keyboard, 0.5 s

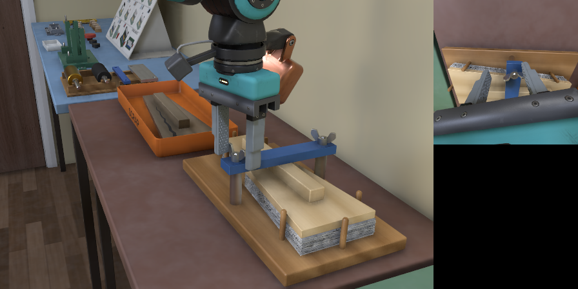R 28 279 610, 0 100 0, -63 0 77, 55. Camera 389, 0 40 92, 100 0 0

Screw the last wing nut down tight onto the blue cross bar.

> d30 w20 q4
